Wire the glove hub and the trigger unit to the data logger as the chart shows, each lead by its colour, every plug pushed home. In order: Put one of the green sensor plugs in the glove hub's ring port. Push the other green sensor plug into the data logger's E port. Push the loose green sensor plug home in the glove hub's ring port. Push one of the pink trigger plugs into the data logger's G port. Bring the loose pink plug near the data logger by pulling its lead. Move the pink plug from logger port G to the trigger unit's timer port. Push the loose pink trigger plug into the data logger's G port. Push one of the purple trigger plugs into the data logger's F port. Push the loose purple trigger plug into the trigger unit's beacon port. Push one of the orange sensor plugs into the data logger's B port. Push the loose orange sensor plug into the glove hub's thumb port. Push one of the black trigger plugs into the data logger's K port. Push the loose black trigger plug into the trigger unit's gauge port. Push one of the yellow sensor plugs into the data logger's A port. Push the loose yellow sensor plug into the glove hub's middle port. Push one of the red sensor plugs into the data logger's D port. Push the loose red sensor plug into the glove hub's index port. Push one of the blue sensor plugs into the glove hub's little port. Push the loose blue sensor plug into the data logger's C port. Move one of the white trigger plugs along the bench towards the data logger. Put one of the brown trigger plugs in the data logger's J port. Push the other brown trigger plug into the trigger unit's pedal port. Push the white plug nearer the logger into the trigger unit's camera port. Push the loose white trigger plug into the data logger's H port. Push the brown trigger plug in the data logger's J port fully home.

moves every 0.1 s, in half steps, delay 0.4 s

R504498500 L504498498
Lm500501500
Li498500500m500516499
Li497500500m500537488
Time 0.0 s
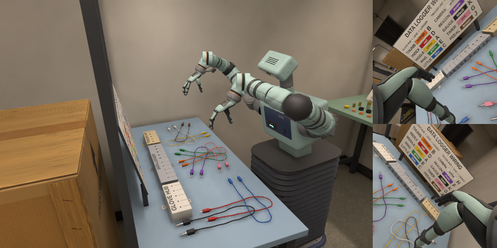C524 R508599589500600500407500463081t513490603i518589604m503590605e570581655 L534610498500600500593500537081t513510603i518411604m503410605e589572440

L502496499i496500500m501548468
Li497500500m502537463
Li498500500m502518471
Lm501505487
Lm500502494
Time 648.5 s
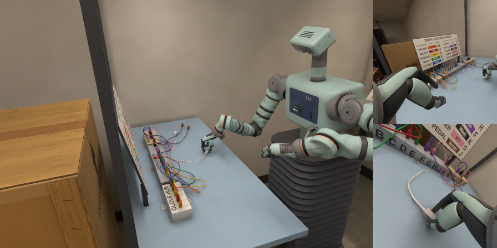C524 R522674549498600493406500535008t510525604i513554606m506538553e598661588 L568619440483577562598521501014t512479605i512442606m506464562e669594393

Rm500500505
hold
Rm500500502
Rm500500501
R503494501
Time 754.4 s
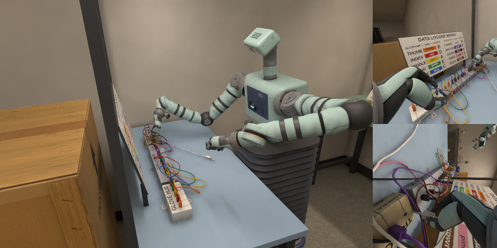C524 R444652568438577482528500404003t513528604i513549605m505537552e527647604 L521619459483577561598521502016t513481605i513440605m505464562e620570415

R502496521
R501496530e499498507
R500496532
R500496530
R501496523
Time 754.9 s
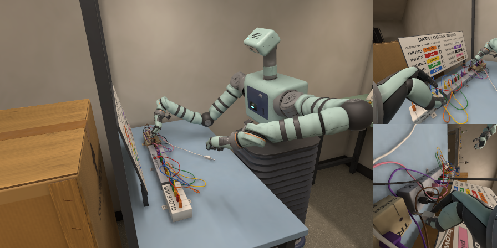C524 R445652567438577482528500404003t512528604i513549605m505537552e528648604 L521619459483577561598521502016t513481605i513440605m505464562e620570415

R500496515
R501496508
hold
hold
Rt504522491
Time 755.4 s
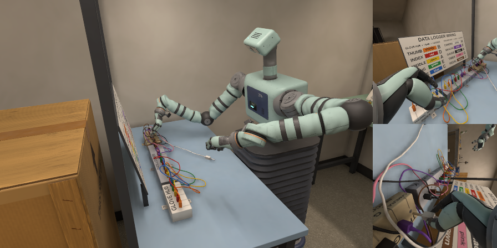C524 R444652574438577482528500404003t511528604i513549605m505537552e528647607 L521619459483577561598521502016t513481605i513440605m505464562e620570415

hold
hold
hold
R503498503
R506500504497500499500
R508500503496500500500
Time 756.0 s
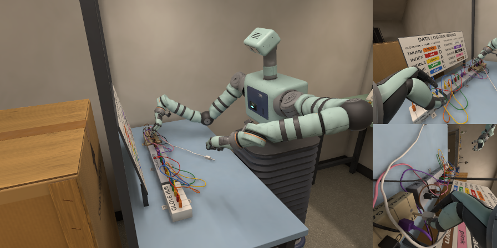C524 R445652574438577482528500404003t511528604i513549605m505537552e528647607 L521619459483577561598521502016t513481605i513440605m505464562e620570415

R510500503496500500500
R504502500497500499500
R499504498t505522491
R498504496
R498504496
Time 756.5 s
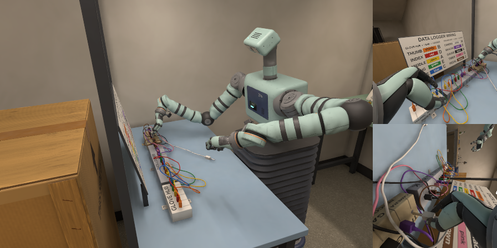C524 R446653575439577480528497404003t511528604i513549605m505537552e529648607 L521619459483577561598521502016t513481605i513440605m505464562e620570415

R500504500
R503504503
R503502503
hold
hold
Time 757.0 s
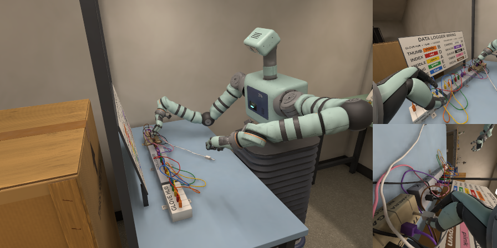C524 R445655574439577480528497404003t512527604i513549605m505537552e529648607 L521619459483577561598521502016t513481605i513440605m505464562e620570415

R503498501
hold
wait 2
R501502502t506531484i507471483
R501506502t506533482i507469481
R502510504t506534482i507468480
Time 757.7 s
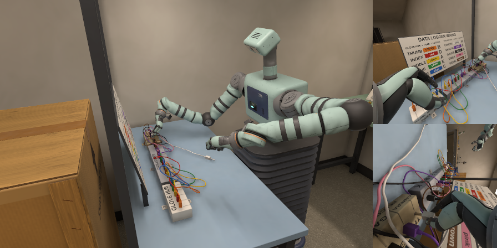C524 R445655574439577480528497404003t512527604i513549605m505537552e530649607 L521619459483577561598521502016t513481605i513440605m505464562e620570415

R500516506
R500520504
R500520504
R500522504
R498526505
R497526503t509534482
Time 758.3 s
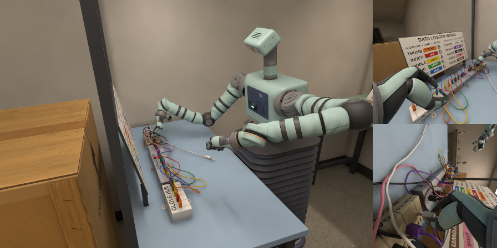C524 R445658574439576480528497404002t512528604i513549605m505537552e530649607 L521619459482577561598521502016t513481605i513440605m505464562e620571415

R497518503
R500514504e501504491
hold
Rt506534482
hold
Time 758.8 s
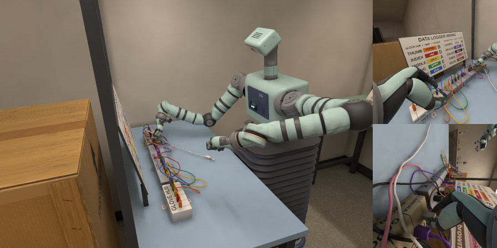C524 R445661574439576479528497404002t511528604i513549605m505537552e531650606 L521619459482577561598521502016t513481605i513440605m505464562e619571414

hold
R499510503
R499506503
R499498503
R501492502
R501490502
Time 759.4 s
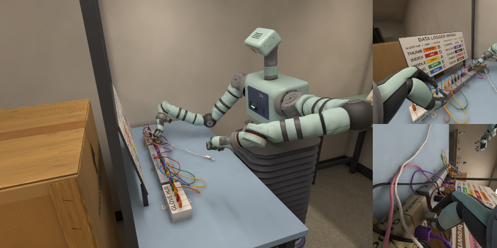C524 R446662574439576479528497404002t510528604i513549605m505537552e531650605 L522619459482577561598521502016t513481605i513440605m505464562e619571414

R501488502
hold
hold
hold
hold
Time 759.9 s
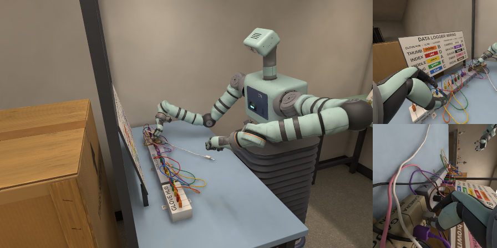C524 R445661574439577480528497404002t512528604i514549605m505537552e531650606 L521619459483577561598520502016t513481605i513440605m505464562e620571415

hold
hold
hold
Rt501519493i503482492
Rt499500500i500499500
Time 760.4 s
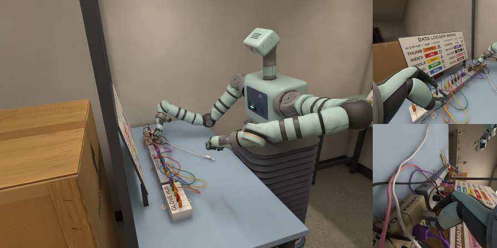C524 R445661574439577480528497404002t512528604i514549605m505537552e531650606 L521619459483577561598520502016t513481605i513440605m505464562e620570415

Rt500499500i500501500
Rt500499500i500502500
Rt500499499i500502499
Rt500498499
Rt500492500i500508500m500499504
Rt500492500
Rt500491501i499506501m500499507
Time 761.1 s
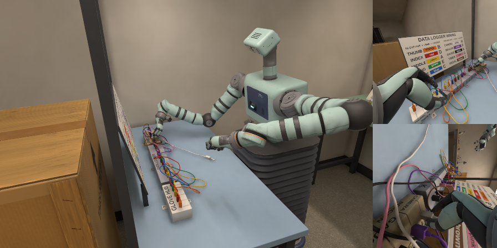C524 R445660574439577480528497404007t512525604i513552605m505537552e531650606 L521618459483577561598521502016t513481605i513440605m505464562e620571415

hold
Rt500493501m500500505
Rt500493501m500500502
Rt500493501m500500502
R500498504
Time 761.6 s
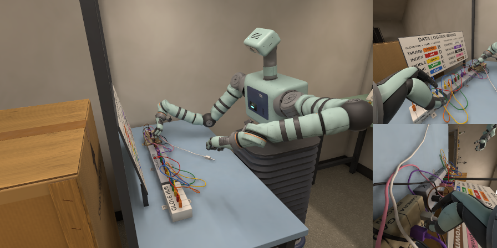C524 R445660574439577480528497404014t513521604i513560606m505536559e531650606 L521619459483577561598521502016t513481605i513440605m505464562e620571415

R505490507t499493501
R513478510m500501501
R522464512
R534450514
R550444516t499502500e513504525
R565444521t500505500e520508533
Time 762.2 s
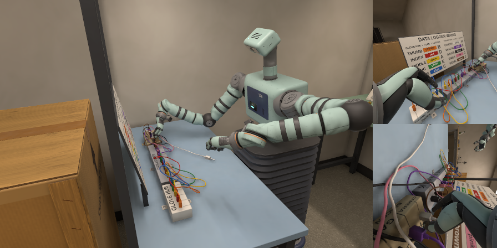C524 R447658575439577480528497404017t514518605i513560606m505536562e531650607 L521619459483577561598520502016t513481605i513440605m505464562e620571415

R577448524e528510547
R584454526e534510555
R575466523t500502499e529506551
R552478515e522504537
R530488509e511500521
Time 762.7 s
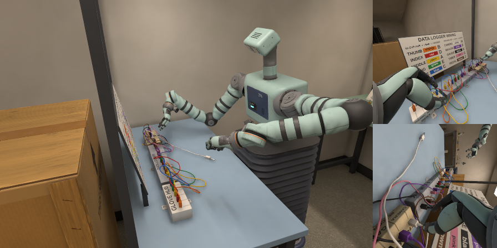C524 R462644579438576481527498404018t513518605i512560606m505537562e536653616 L521619459483577561598521502016t513481605i513440605m505464562e620571415

hold
R503496501
R503496501
hold
hold
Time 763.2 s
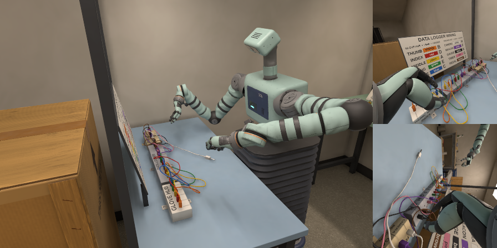C524 R474639583439577480528497404016t513520604i513560606m505537562e542654624 L521619459483577561598521502016t513481605i513440605m505464562e620571415

hold
B501504500
B503516500
B504530500
B505536500
B505531500
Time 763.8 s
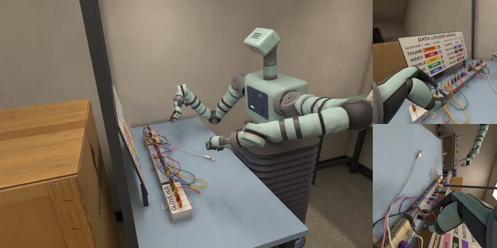C524 R474639583439577480528497404016t513520604i513560606m505537562e542654624 L521618459483577561598521502016t513481605i513440605m505464562e620571414

B503518500
hold
hold
L499490520498500501500
hold
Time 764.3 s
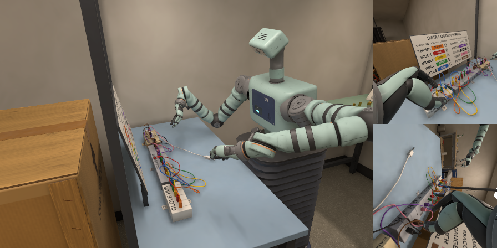C524 R476638564439577481528498404016t513520604i513560606m505537562e544654609 L524620440482576562598521502016t513481605i513440605m505464562e622571399

hold
L503502490
hold
hold
hold
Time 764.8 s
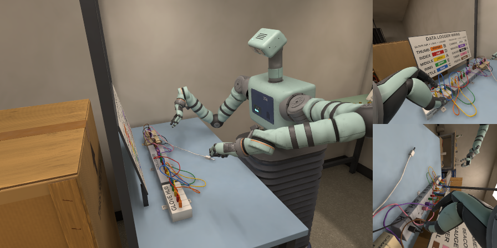C524 R476639568439577480528497404016t513520604i513560606m505537562e544654609 L523618444482577561598521502016t513481605i513440605m505464562e622571399

R508498499501504493500
R515498489505510485500
R525500481506518474500
R533502476507524460500
R541506472505528450500e475468530
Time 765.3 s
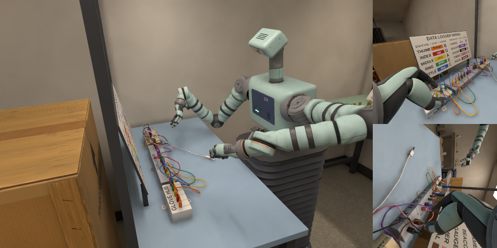C524 R476639567441578481527497404016t513520604i513560606m505537562e544653610 L523618444482577561598521502016t513481605i513440605m505464562e622571399

R542510472503532445500e476468525
R541516472501534444500e481472523
R537522474496534443500e490482517
R534528477492534443500e499494509
R533532480489534442500e510506504
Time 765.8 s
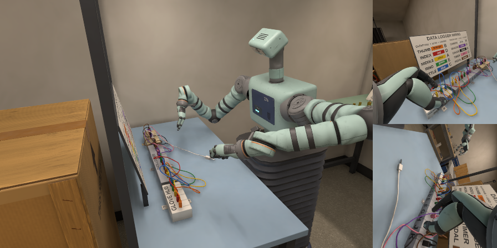C524 R486641561473596497501497400016t513520604i512560606m505537562e539646618 L523619444482577561598521502016t513481605i513440605m505464562e622571399

R535534479483536444500e522518502
R535536481481536447500e536528498
R539538480479534448500e549538493
R545538477475534450500e561544486
R545536477474532457500e571546484
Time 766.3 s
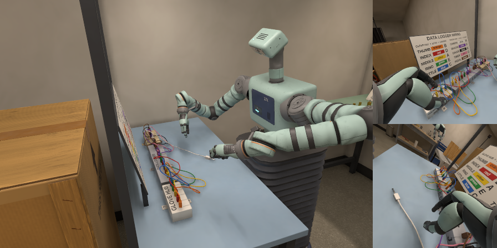C524 R497650553526596489466498406016t513520604i513560606m505537562e540645621 L523619444482577561598521502016t513481605i513440605m505464562e622571399

R541532479477528464500e571542479
R533524484481518475500
R522514491488512486500
R509506496495506493500
hold
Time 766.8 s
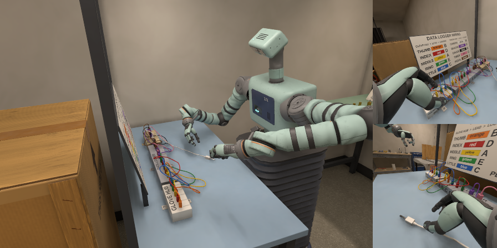C524 R510660546556571457439500421016t513520604i513560606m505537562e558657617 L523619444482577561598521502016t513481605i513440605m505464562e622571399

R501498502
hold
hold
hold
hold
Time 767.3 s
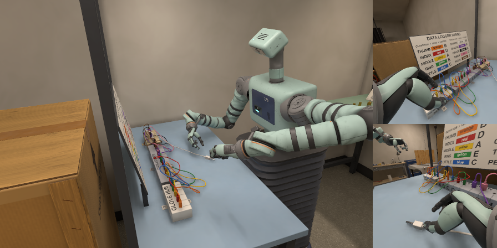C524 R512662544558565450435500424016t513520604i513560606m505537562e563659616 L523619444482577561598521502016t513481605i513440605m505464562e622571399

hold
hold
R502498499
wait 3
R507504497
R514512492500498500500
R524522484
R531530476500496500500
R529532477
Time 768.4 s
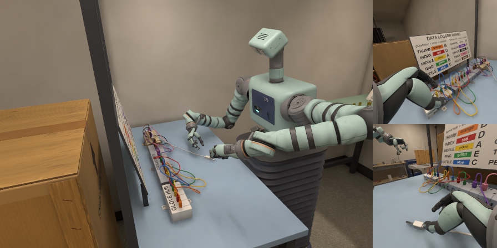C524 R513662544558565450435500424016t513520604i513560606m505537562e563660615 L523619444482577561598521502016t513481605i513440605m505464562e622571399

R523532482500496500500e524514475
R513526490
R507522497
R503516501
R501508502
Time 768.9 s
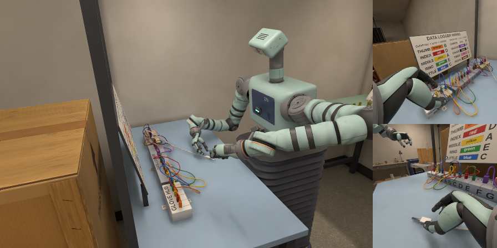C524 R519670539559565452437500422016t513520604i513560606m505537562e570663610 L523619444482577561598521502016t513481605i513440605m505464562e622571399

hold
hold
Rt500502500i500495499
Rt500504500i500493499
Ri500494500
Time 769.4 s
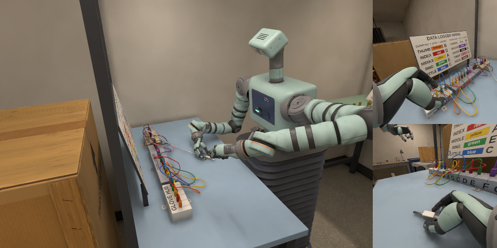C524 R520675537560564452438500422016t513520604i513560606m505537562e572664608 L523619444482577561598521502016t513481605i513440605m505464562e622571399

Rt500504500i500496500
Rt500503500i501496500
Rt500503500i501495500
Rt500503500i501495500
Rt500504500i500495500
Rt501507498i501492497m500500499
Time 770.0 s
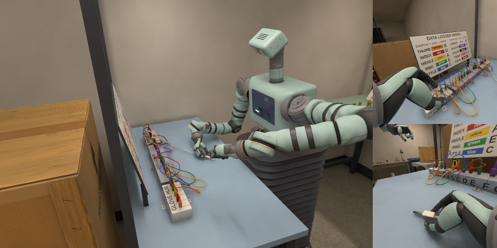C524 R520675537560565453438500422008t513524604i513553605m505537562e572664608 L523619444482577561598521502016t513481605i513440605m505464562e622571399

Rt501516494i502484493m500500497
Rt502523490i504478488
R501490502i504479490m500500497
R501480502t502523491i504478490m500500497
R503464501t503523491
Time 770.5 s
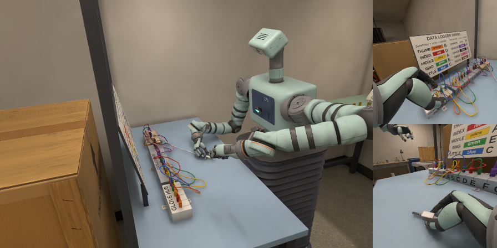C524 R520675537560565453438500422004t513526604i513549605m505537561e572664608 L523619444482577561598521502016t513481605i513440605m505464562e622571399

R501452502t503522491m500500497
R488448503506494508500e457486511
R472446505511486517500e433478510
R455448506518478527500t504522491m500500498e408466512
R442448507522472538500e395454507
